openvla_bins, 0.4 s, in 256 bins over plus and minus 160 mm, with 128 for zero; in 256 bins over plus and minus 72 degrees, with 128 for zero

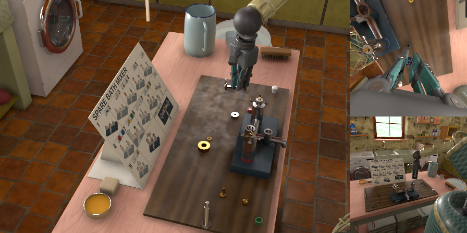R 220 -116 1518, 0 76 65, -60 -52 60, 14. Base. Camera 1925, 0 -76 -65

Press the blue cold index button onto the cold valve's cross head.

156 137 86 128 178 172 0 128 128 128
